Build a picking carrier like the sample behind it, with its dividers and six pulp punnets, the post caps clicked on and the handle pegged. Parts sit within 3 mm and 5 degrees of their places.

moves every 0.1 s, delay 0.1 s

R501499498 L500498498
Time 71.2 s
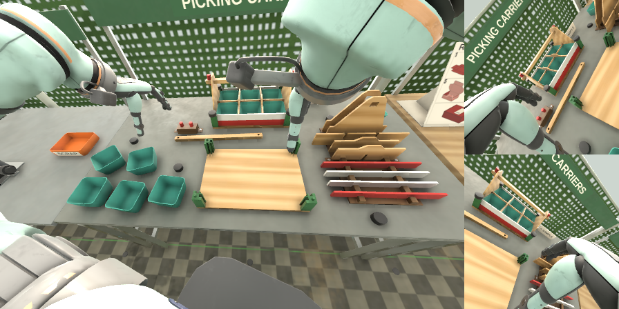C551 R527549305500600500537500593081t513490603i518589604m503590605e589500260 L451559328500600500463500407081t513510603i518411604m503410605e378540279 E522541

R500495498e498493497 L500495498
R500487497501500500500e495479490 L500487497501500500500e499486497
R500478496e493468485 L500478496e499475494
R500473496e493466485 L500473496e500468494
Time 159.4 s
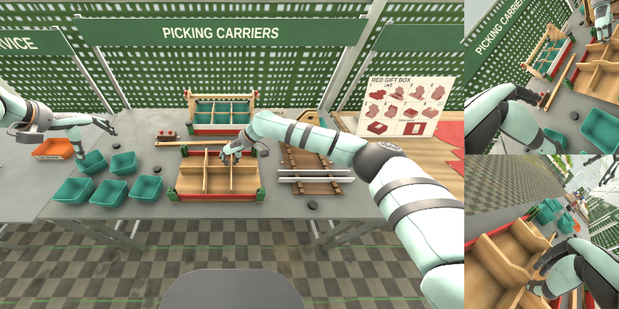C548 R499619346496600502400496494016t512524605i518553605m503553605e581566306 L412576328500600500467500406081t513510603i518411604m503410605e372527240 E500542

R469497476
R464501472
R463502470
R468504474
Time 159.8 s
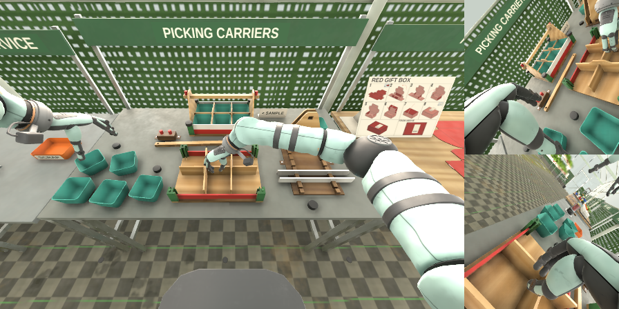C548 R484620335496600502400497494015t512525604i518553605m503553605e574565308 L412576328500600500467500406081t513510603i518411604m503410605e372527240 E500542

R476506480
R486511487
R495516494
R500515498
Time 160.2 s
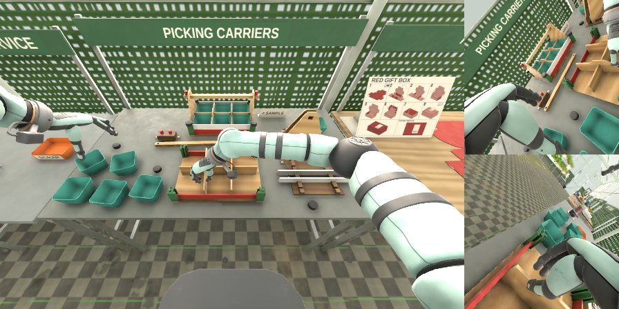C548 R476626329496600502400496494015t512525604i518553605m503553605e569568308 L412576328500600500466500406081t513510603i518411604m503410605e373527241 E500542

R500511499
R498506499
R496502499
R496499499
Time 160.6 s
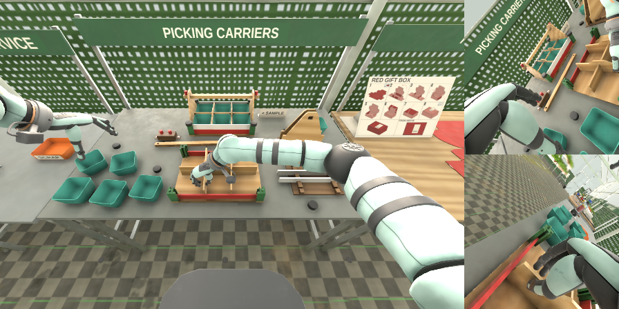C548 R475629329496600502400496494015t512525604i518553605m503553605e567571307 L412576328500600500466500406081t513510603i518411604m503410605e372527240 E500542

R497498499
hold
hold
R503495499
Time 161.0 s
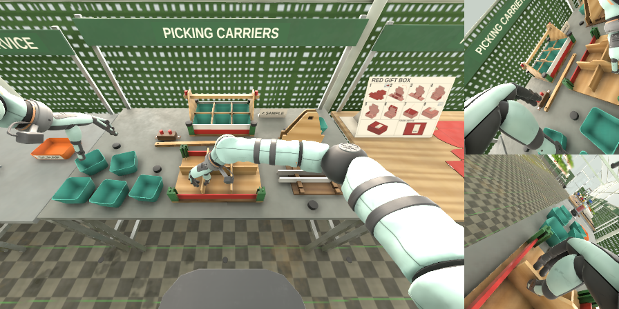C548 R474629329496600502400496494015t512525604i518553605m503553605e566571307 L412576328500600500467500406081t513510603i518411604m503410605e372527241 E500542

R505490499
R504483499
R502477499
R501480499
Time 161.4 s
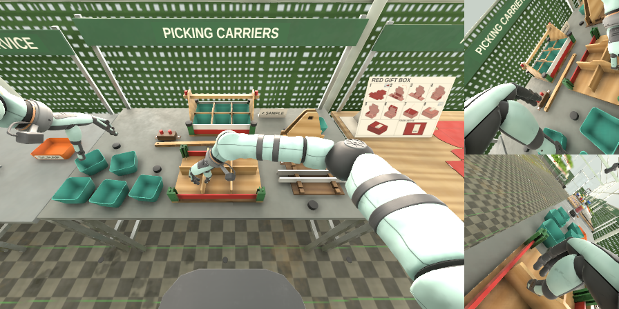C548 R475622329496600502400496494015t512525604i518553605m503553605e568567308 L412576328500600500466500406081t513510603i518411604m503410605e372527240 E500542

R501486499
R501492498
hold
R501498499
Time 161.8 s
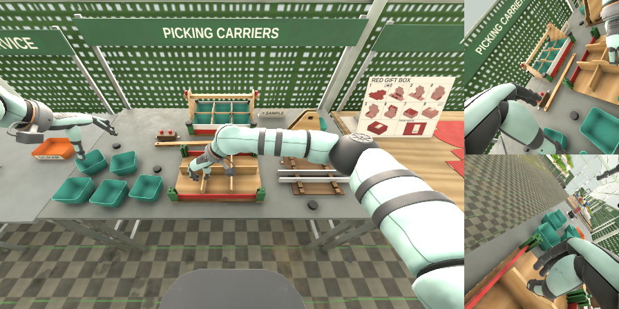C548 R475619329496600502400496494015t512525604i518553605m503553605e568565309 L412576328500600500466500406081t513510603i518411604m503410605e372527240 E500542

hold
R502498499500501500500 Lt500498501i500502501m500503500
R508496499500503500500 L502501499t500492501i500508501m500508500
R517494499500505500500e516491500 L502503500500499500500t500489501i500511501m500512500
R531490499500509500500 L503504500t500488500i500512500m500512500
R543486498499513500500 L503504500499499501500t500488500i500511500m500512500
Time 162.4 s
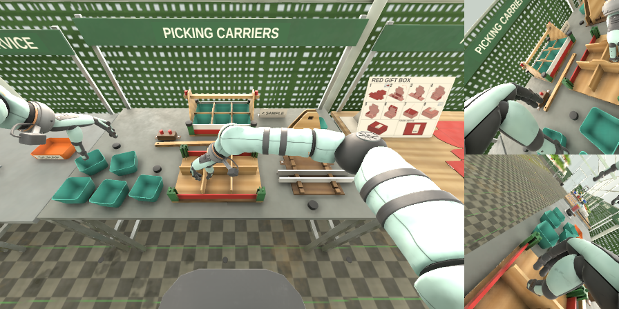C548 R481617329496600502400496500015t512525604i518553605m503553605e577561308 L413578329500600500467500405069t513501605i518421606m503420605e372528241 E500542

R549484498499515499500 L503505501t500488500i500511500m500512500
R551484498499515499500 L504507501500499500500t500486500i500512500m500512500
R551485498499515499500 L503511502499498500500t500487500i500511500m500512500
R550485498499515499500 L504514502499498501500t500489500i500512500m500512500
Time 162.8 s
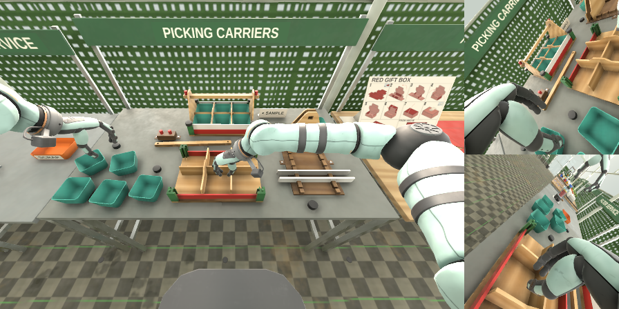C548 R502611329497600502403497523015t512525604i518553605m503553605e597553302 L413581330500600498469498405040t513487605i518435606m504434605e372530244 E500542

R550484499499515499500 L504515503499498501500t500491500i500506500m500505500
R551484499499516499500 L505514503499497501500t500497500i500506500m500505500
R552484498499516499500 L505514503499497501500t500497500m500503500
R552484498500515500500 L505515503499498500500t500494498i500506498m500504499
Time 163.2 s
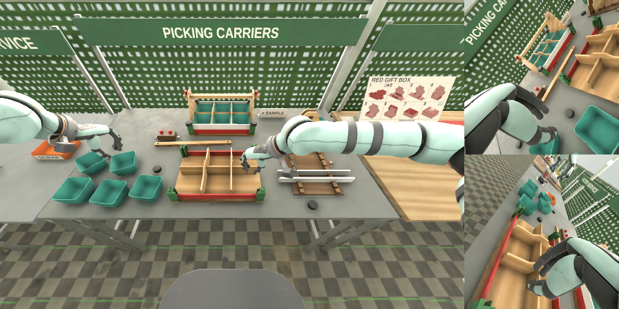C548 R524604329498600502411498545015t512525604i518553605m503553605e614545289 L415589331499600496473496404022t513478605i518444606m504443605e371535248 E500542

R551484498500515500500 L505516503499498500500t500499500i500501500m500501500
R551484499499516499500 L505516503499497501500
R550484499499516499500 L504516503499497501500t500502501
R550484499499515499500 L504516503499498500500
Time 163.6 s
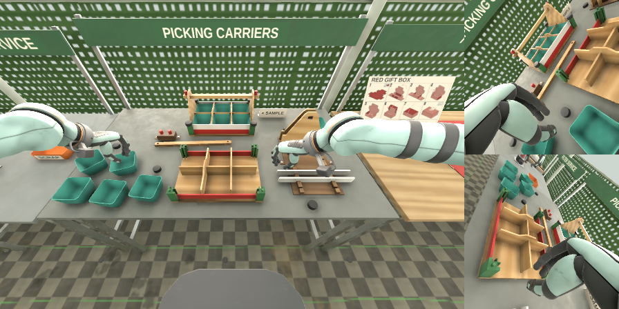C548 R546598329499600502424498565015t512525604i518553605m503553605e627538272 L417597333498600494476494403018t513476604i518446605m504445605e371541253 E500542

R550484499499515499500 L505516503499498500500
R550485499499516500500 L505516503498497501500
R550485498499516500500 L504516504498497501500
R550484498499515499500 L504516504499498500500
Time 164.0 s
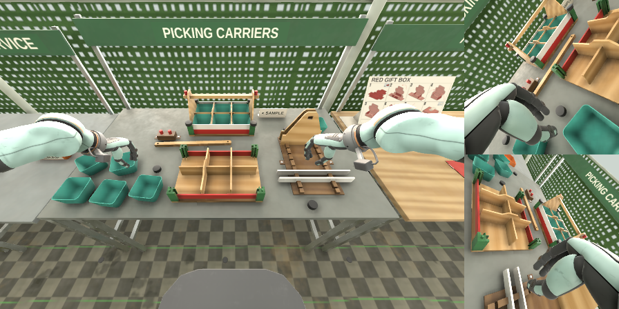C548 R569591329499600501442499582015t512525604i518553605m503553605e632531255 L419604335498600491480491402019t513477605i518445606m504445605e372547258 E500542

R548484499499515499500 L504516503499498500500
R544485499500514500500 L504515503499497501500
R534489499500510500500 L504515503499497501500
R521493499500506499500 L504515503499498500500
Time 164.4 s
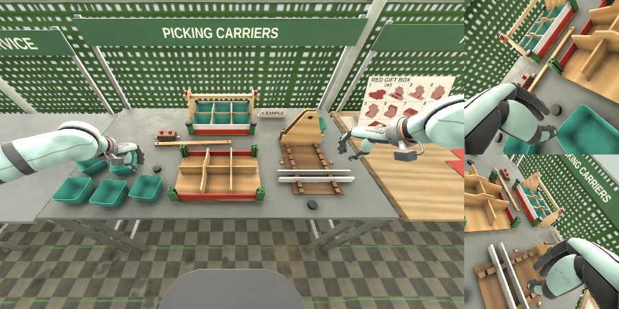C548 R589585329499600500461499592015t512525604i518553605m503553605e633527243 L420612337498599489484489402019t513476605i518445606m504445605e373552262 E500542

R510496499500503499500 L503515503499498500500
L503514503499498500500
L503511503500498500500
L502508502500498501500
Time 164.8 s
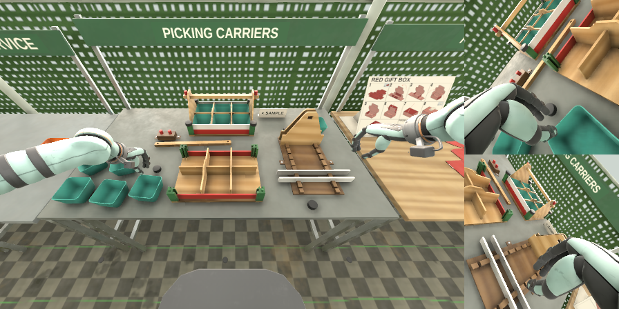C548 R593584329500600500465500594015t512525604i518553605m503553605e633526242 L422619339498599487487487402019t513476605i518445606m504445605e375557265 E500542

L502506500
L502505500500499500500
L501505500
L501504501499499500500
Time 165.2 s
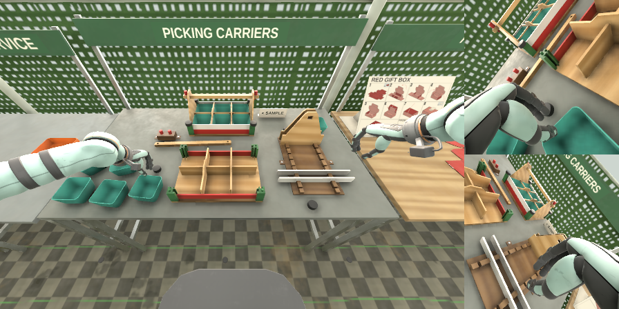C548 R593584329500600500465500594015t512525604i518553605m503553605e633526242 L423623340498599487489487401019t513476605i518445606m504445605e375560266 E500542

hold
L500499499
hold
hold
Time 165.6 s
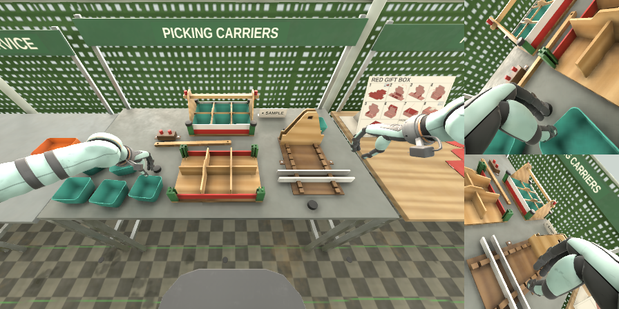C548 R593584329500600500465500594015t512525604i518553605m503553605e633526242 L423624340498599486490486402019t513476605i518445606m504445605e376560266 E500542

L500499499
hold
L499499499
R499499499 L499499499
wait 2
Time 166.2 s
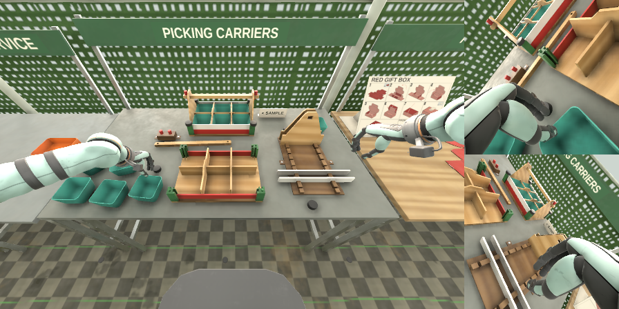C548 R593584329500600500465500594015t512525604i518553605m503553605e633526242 L423624340498599486490486402019t513476605i518445606m504445605e376560266 E500542

hold
L499505499
L499511499
L499512499
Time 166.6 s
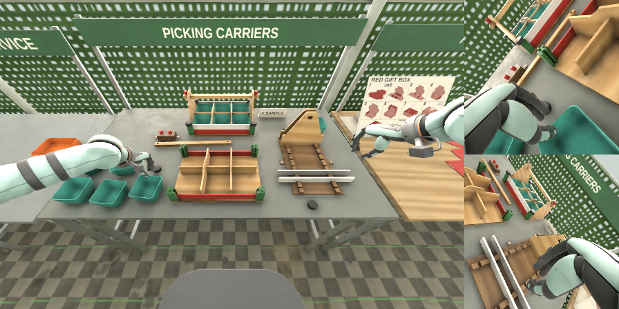C548 R593584329500600500465500594015t512525604i518553605m503553605e633526242 L422627340498599486490486402019t513476605i518445606m504445605e376562266 E500542

L499512500501500500500
L500512499
L500510499
hold
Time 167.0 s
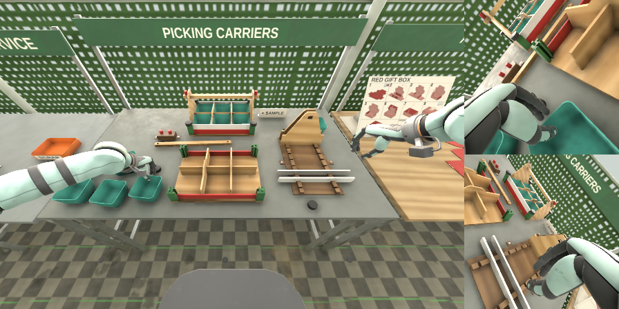C548 R593584329500600500465500594015t512525604i518553605m503553605e633526242 L422632340498599486490486401019t513476605i518445606m504445605e377565266 E500542

L500500499
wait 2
Lt500496500i500504500m500503500
Lt500494500i500506500m500505500
Lt500494500i500506500m500505500
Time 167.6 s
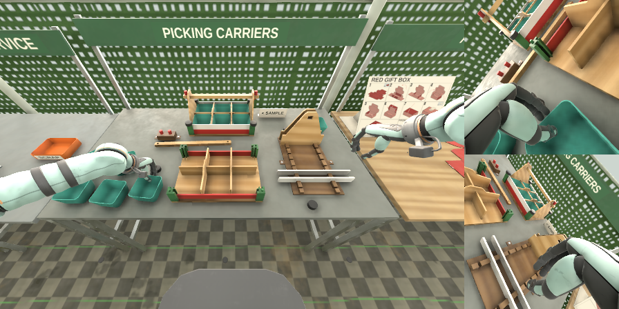C548 R593584329500600500465500594015t512525604i518553605m503553605e633526242 L422633340498599486490486401013t513474605i518448606m504447605e377565266 E500542

Lt500494500i500507500m500505500
Lt500495500i500507500m500505500
Lt500494500i500507500m500506500
Lt500494500m500506500
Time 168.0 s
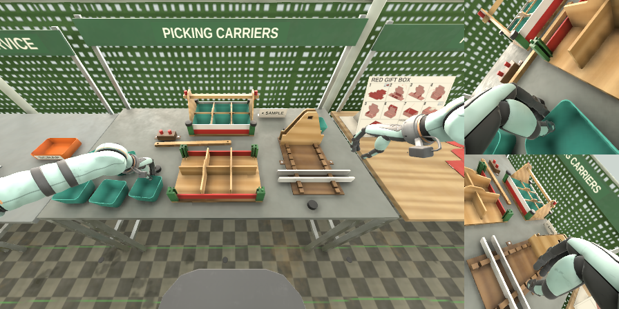C548 R593584329500600500465500594015t512525604i518553605m503553605e633526242 L422633340498599486490486401002t513468605i518454606m504453606e377565266 E500542

Lt500497499m500501500
Lt501493497i499506498m500500499
Lm500500498
Lt501491497i499507497m500503498
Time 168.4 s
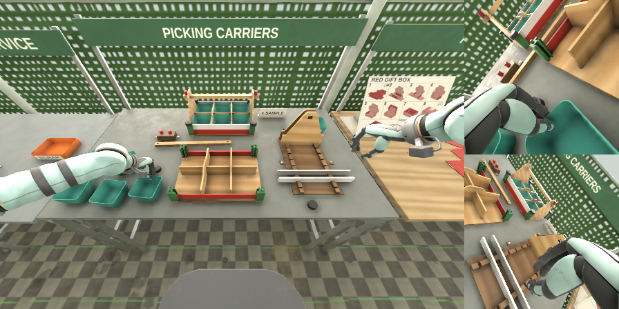C548 R593584329500600500465500594015t512525604i518553605m503553605e633526242 L422633340498599486490486401000t513467605i518456606m503454606e377565266 E500542

Lt501492498i500507498
Li500504499
Lt501494498
Lm500503499
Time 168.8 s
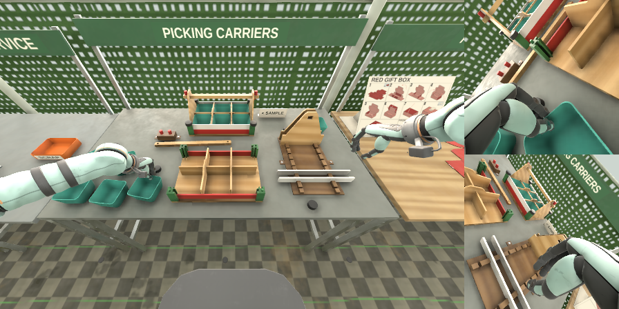C548 R593584329500600500465500594015t512525604i518553605m503553605e633526242 L422633340498599486490486401000t513467605i518456606m503455605e377565266 E500542

hold
hold
hold
hold
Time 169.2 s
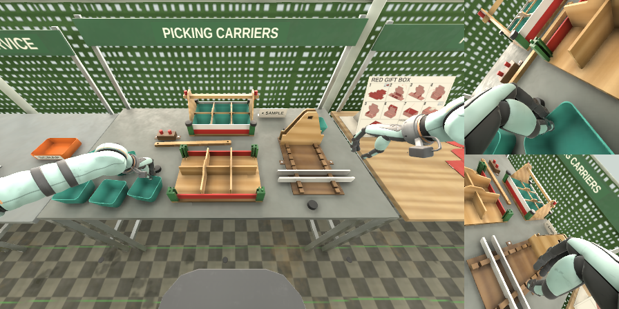C548 R593584329500600500465500594015t512525604i518553605m503553605e633526242 L422633340498599486490486401000t513468605i518457606m503455605e377565266 E500542

hold
hold
L499491499
L499482499
L500475499
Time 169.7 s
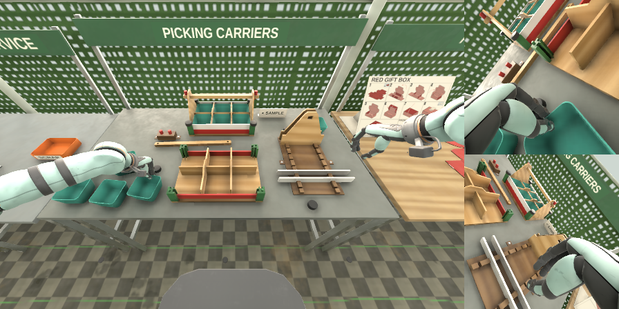C548 R593584329500600500465500594015t512525604i518553605m503553605e633526242 L422629340498599487490486401000t513468605i518457606m503455605e376563266 E500542

L501470499
L502464501
L506461504
L518471514499500500500
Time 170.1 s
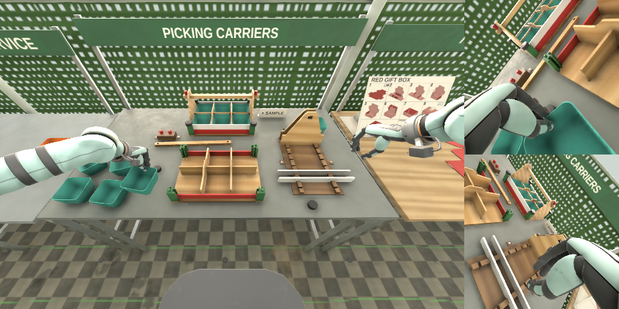C548 R593584329500600500465500594015t512525604i518553605m503553605e633527242 L424614341498599487490487401000t513468605i518457606m503455605e376556267 E500542

L530483525498499500500
L537489531498498500500
L540490533498498500500
L542490533499498500500
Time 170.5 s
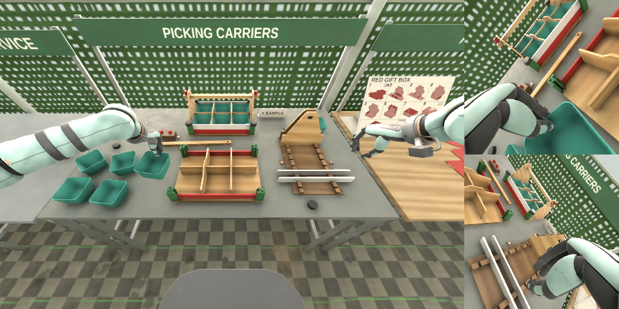C548 R593584329500600500465500594015t512525604i518553605m503553605e633527242 L439609354499598483492483402000t513468605i518457606m503455605e387559283 E500542

L541490533499498500500
L540491532
R499498498 L537494530500499500500
L527504522500498500500
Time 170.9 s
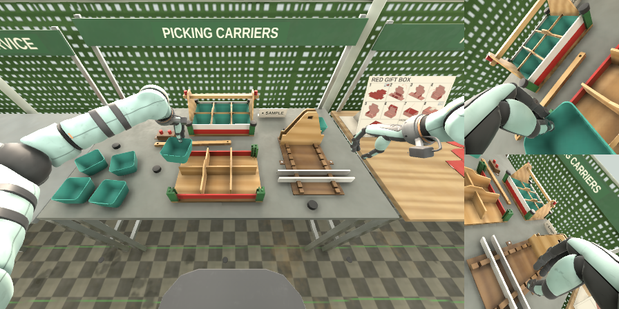C548 R592584328500600500465500594015t512525604i518553605m503553605e633526242 L456606369499598480494480402000t513468605i518457606m503455605e406560299 E500542

L517514513
L507518506
L500518501
L498510499500500499500
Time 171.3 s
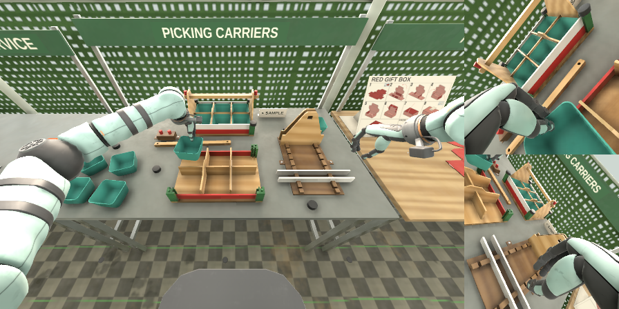C548 R592584328500600500465500594015t512525604i518553605m503553605e633526241 L461613373499598480496480402000t513468605i518457606m503455605e412564301 E500542

L499502498
hold
hold
hold
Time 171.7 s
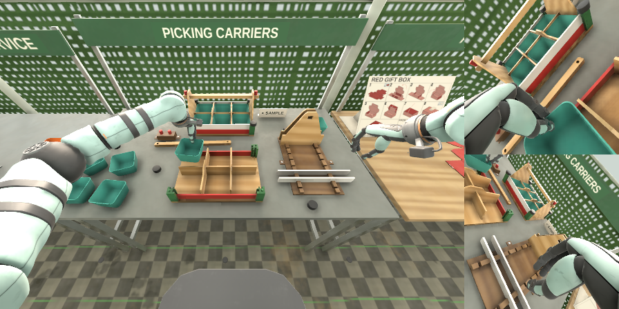C548 R592584328500600500465500594015t512525604i518553605m503553605e633526242 L461614373500598480495480402000t513468605i518457606m503455605e412565301 E500542

hold
R499498499
L498498499
hold
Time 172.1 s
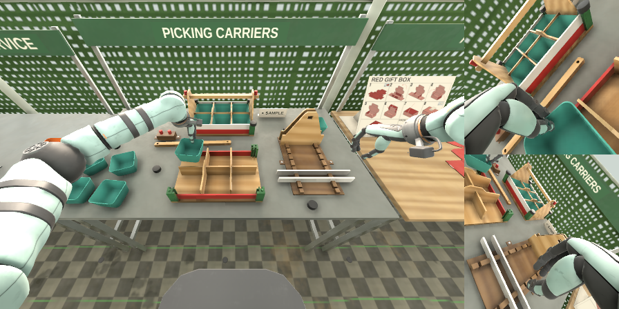C548 R592584328500600500465500594015t512525604i518553605m503553605e633526242 L461614373500598480495480402000t513468605i518457606m503455605e412565301 E500542

hold
hold
L499504498501497500500
L499510498502495500500
L499515499502493500500
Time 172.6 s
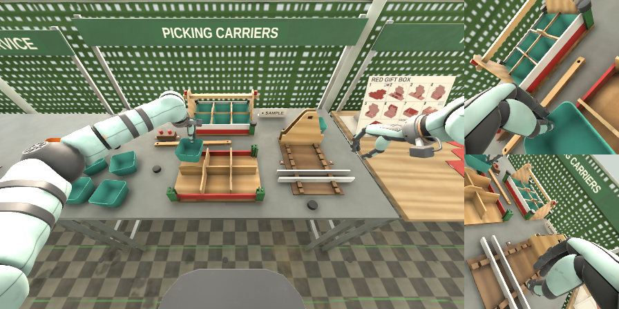C548 R592584328500600500465500594015t512525604i518553605m503553605e633526242 L461616373500598481498481402000t513468605i518457606m503455605e412566301 E500542

L499518499502492501500e505506500
L499520499
L499519499
L499517499
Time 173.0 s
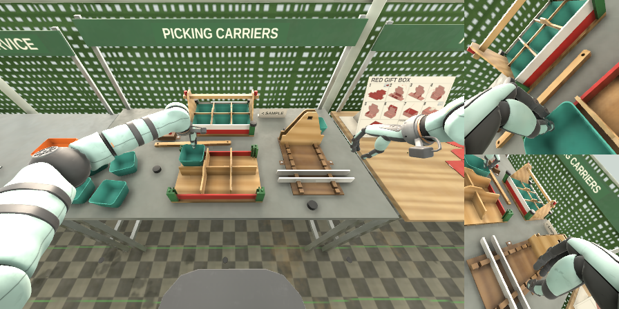C548 R592584328500600500465500594015t512525604i518553605m503553605e633526242 L461625373501598483506483402000t513468605i518457606m503455605e413570301 E500542

L499512499
L499508498
L499504498
L499501499
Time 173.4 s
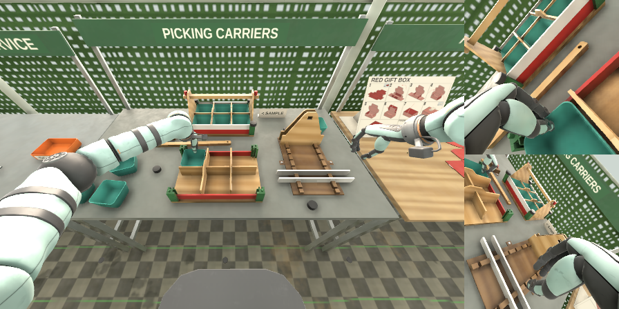C548 R592584328500600500465500594015t512525604i518553605m503553605e633526242 L461631373501598483506483402000t513468605i518457606m503455605e414572300 E500542

hold
L500499499
hold
hold
hold
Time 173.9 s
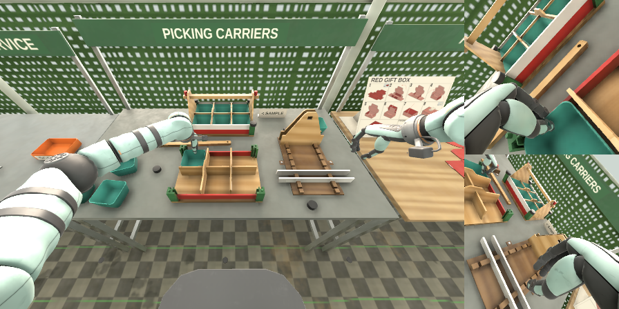C548 R592584328500600500465500594015t512525604i518553605m503553605e633526242 L461631373501599483506483402000t513468605i518457606m503455605e414572300 E500542

Lt501497499i500502499m500501499
Lt501500500i500499500m500501500
Lt500501500m500499500
Lt500501500i500497501m500498500
Lt500501500i500495501m500497500
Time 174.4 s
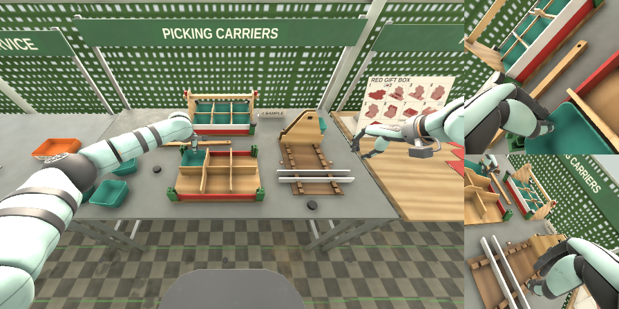C548 R592584328500600500465500594015t512525604i518553605m503553605e633526242 L461631373501599483506483402001t513470605i518458606m503455605e414572300 E500542

Lt500502499i500493501m500496500
Lt500507499i500489500m500491500
Lt500506499i500489500m500493500
Lt500504500i500490499
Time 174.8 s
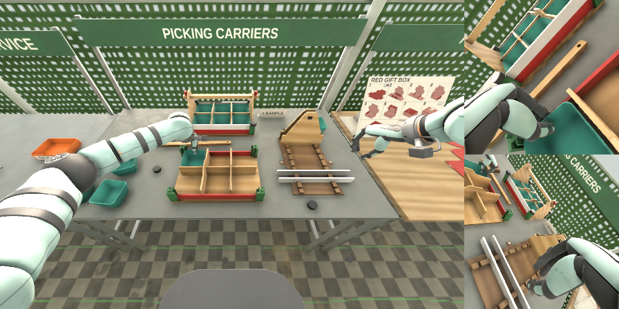C548 R592584328500600500465500594015t512525604i518553605m503553605e633526242 L461631373501598483506483402012t513474604i518451607m503449605e414572300 E500542

Li500496499
hold
hold
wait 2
L499491499
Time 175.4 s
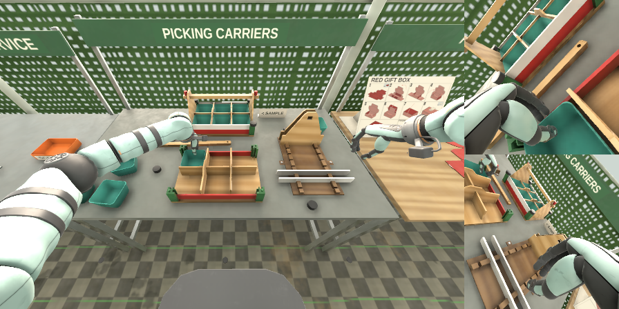C548 R592584328500600500465500594015t512525604i518553605m503553605e633526242 L461631373501599483506483402019t513477605i518445606m503446605e414572300 E500542

L499483499
L498476498
L496472497500499499500
L487477494502498500500
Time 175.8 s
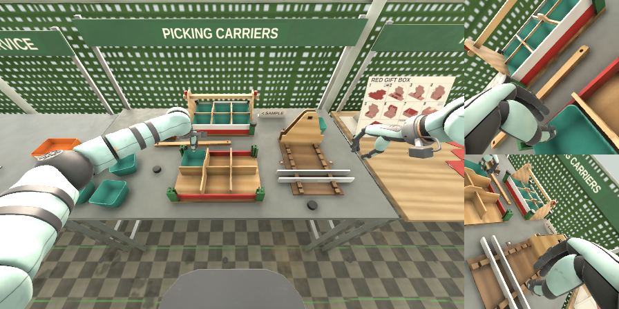C548 R592584328500600500465500594015t512525604i518553605m503553605e633526242 L460623373501599483506483402019t513477605i518445606m503446605e412568300 E500542

L476486491504497500500
L464495487506496500500
L456501483508495501500
L453503481508495501500
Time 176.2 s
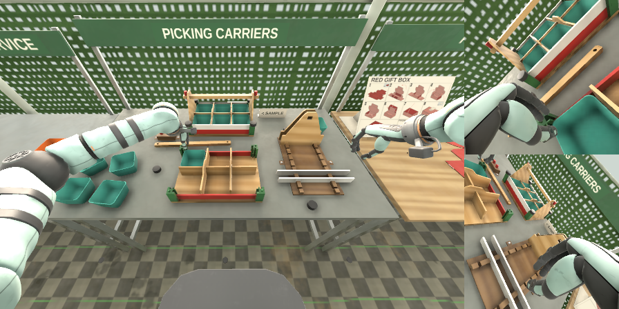C548 R592584328500600500465500594015t512525604i518553605m503553605e633526242 L448619368501600491512491401019t513477605i518445606m503446605e398566292 E500542

L453503481508495501500
L453503482508495501500
L454503483508495501500e472493469
L454504482508495502500e475491469
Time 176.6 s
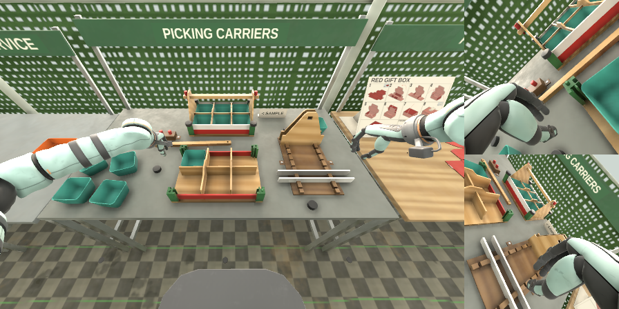C548 R593584328500600500465500594015t512525604i518553605m503553605e633527242 L428620361500600504520504402019t513477605i518445606m503446605e383564277 E500542

L454504482508495502500
L454503482508495502500
L454503482508494502500
L455503483507494502500
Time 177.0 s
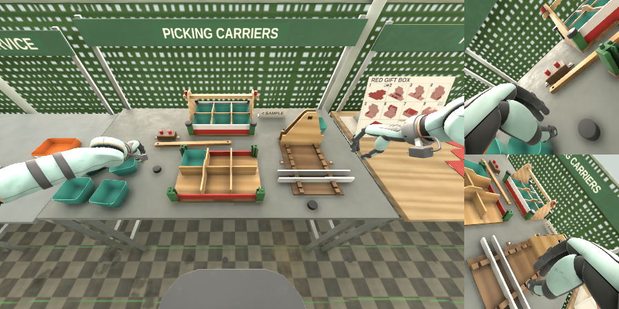C548 R593584329500600500465500594015t512525604i518553605m503553605e633527242 L407622354496599517527517405019t513477605i518445606m503446605e374561263 E500542

L459503484507495502500
L470502488505497502500
L482501493503498502500
L492500496
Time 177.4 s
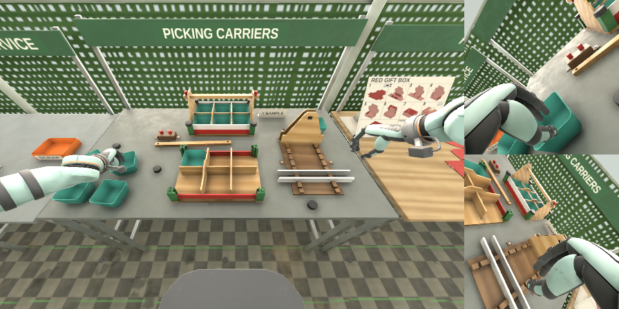C548 R593584329500600500465500594015t512525604i518553605m503553605e634527242 L391624348492597525532526409019t513477605i518445606m503446605e371558255 E500542

L497499498
hold
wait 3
L501498499
L502498499
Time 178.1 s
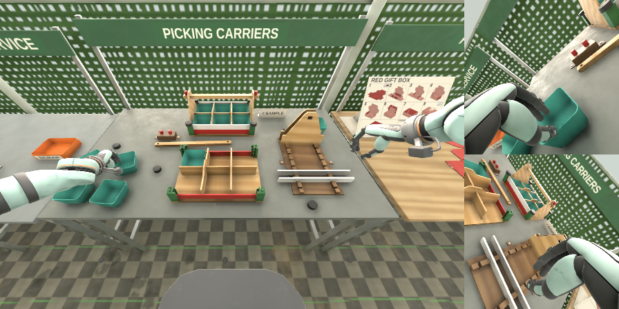C548 R593584329500600500465500594015t512525604i518553605m503553605e633527242 L390624348491596525532527409019t513477605i518445606m503446605e371558254 E500542

hold
hold
hold
L500505500
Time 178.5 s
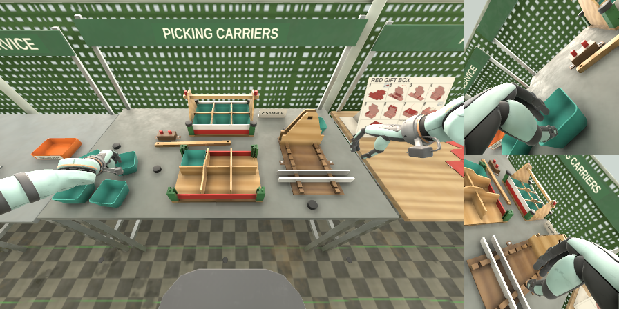C548 R593584329500600500465500594015t512525604i518553605m503553605e633527242 L390624348491596525532527409019t513477605i518445606m503446605e371558254 E500542

L500511500
L500513499501500501500
L500512499
L500511499500500500500
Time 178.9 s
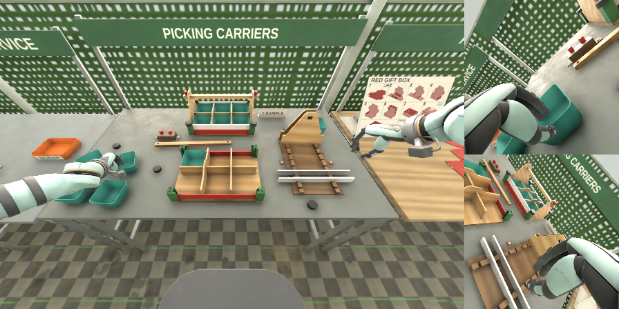C548 R593584329500600500465500594015t512525604i518553605m503553605e633527242 L390630348490596526532528409019t513477605i518445606m503446605e372562255 E500542

L500509499
L500505499e501502503
hold
hold
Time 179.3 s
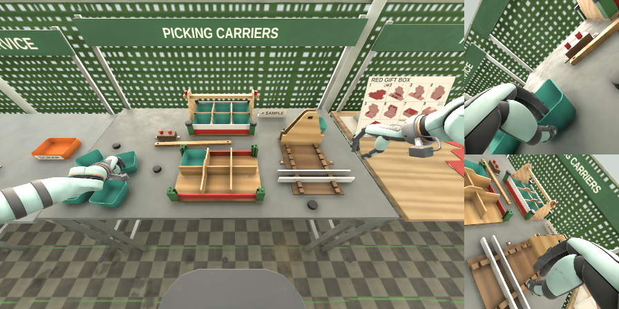C548 R593584328500600500465500594015t512525604i518553605m503553605e633526242 L390633348491596526532528409019t513477605i518445606m503446605e372563255 E500542

hold
Lt500494500i500506500m500505500
hold
Lt500494500i500506500m500505500
Lt500495500i500506500m500505500
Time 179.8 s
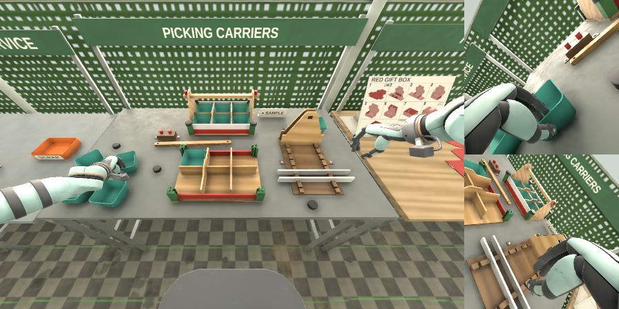C548 R593584329500600500465500594015t512525604i518553605m503553605e633526242 L390633348491596526532528409010t513472605i518450606m503450605e372563255 E500542

Lt500495500i500506500m500505500
Lt500495500i500507500m500505500
Lt500495500m500505500
Lt500496498i500504498m500501499
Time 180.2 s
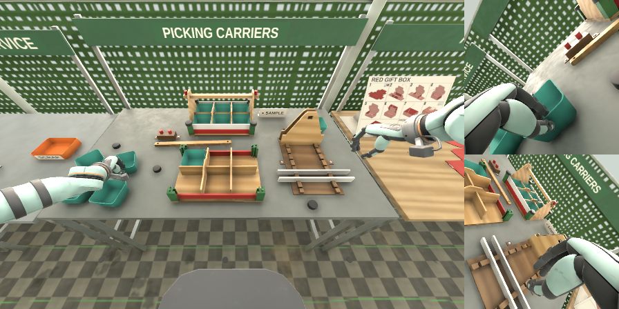C548 R593584329500600500465500594015t512525604i518553605m503553605e633526242 L390633348491596526532528409001t513468605i518455606m503455606e372563255 E500542

Lt501493497i499504498
Li500502499
Lt501493498m501501499
Li500500499
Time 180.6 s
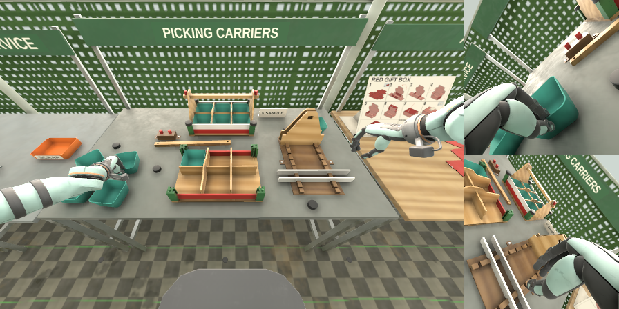C548 R593584329500600500465500594015t512525604i518553605m503553605e633526242 L390633348491596526532527409000t512468605i518458605m503454605e372563255 E500542

hold
hold
Lt502493498
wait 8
L500491499
